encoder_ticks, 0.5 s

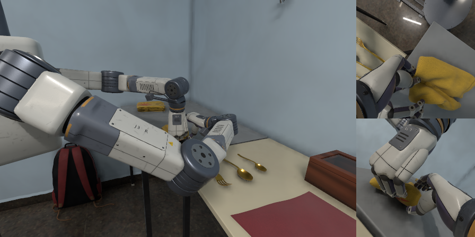R joints 49 34 -46 67 131 -72 -85, 588 -105 840, -1 67 -74, -1 74 67, 64, tips 15 7 125, 21 86 126, 4 86 126, -12 87 121, -27 89 109. L joints 82 -10 -88 66 75 -94 -55, 525 -104 836, 46 53 -71, 47 53 70, 0, tips 15 -38 126, 22 -51 126, 3 -49 126, -13 -47 121, -27 -49 110. Torso joints 599. Camera 36 -628 1142, 67 68 -31, 71 -70 0
2605,2432,1527,2806,3536,1223,1080,64,15,7,125,21,86,126,4,86,126,-12,87,121,-27,89,109,2982,1931,1042,2796,2905,979,1418,0,15,-38,126,22,-51,126,3,-49,126,-13,-47,121,-27,-49,110,599

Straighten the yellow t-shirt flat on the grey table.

2621,2421,1506,2785,3546,1213,1067,63,15,9,125,21,85,126,4,84,126,-12,85,121,-27,87,109,2982,1931,1041,2796,2905,979,1418,0,19,-73,109,19,-32,118,4,-39,121,-13,-47,121,-28,-50,109,599
